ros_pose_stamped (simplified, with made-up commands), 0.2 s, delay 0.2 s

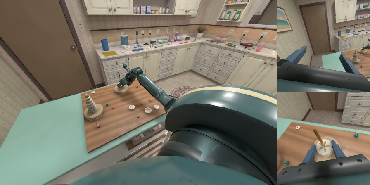R 631 -370 944, 72 17 -67, 24 -97 0, 50. L 338 368 1315, 93 -35 -7, -35 -86 -38, 110. Base. Head -43 40. Camera 91 -58 1361, 56 -52 -64, -68 -73 0
right_pose: {position: {x: 0.6309, y: -0.3699, z: 0.9444}, orientation: {x: -0.908, y: -0.109, z: -0.402, w: 0.047}}
right_gripper: {position: 0.0502}
left_pose: {position: {x: 0.3378, y: 0.3675, z: 1.3152}, orientation: {x: -0.680, y: 0.268, z: -0.682, w: 0.009}}
left_gripper: {position: 0.1100}
base: {forward: 0.0000, left: 0.0000, turn_left: 0.000}
head: {pan: -0.752, tilt: 0.698}

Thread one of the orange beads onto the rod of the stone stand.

right_pose: {position: {x: 0.6309, y: -0.3701, z: 0.9436}, orientation: {x: -0.907, y: -0.113, z: -0.402, w: 0.049}}
right_gripper: {position: 0.0642}
left_pose: {position: {x: 0.3376, y: 0.3672, z: 1.3150}, orientation: {x: -0.680, y: 0.268, z: -0.682, w: 0.009}}
base: {forward: -0.0001, left: -0.0001, turn_left: 0.000}
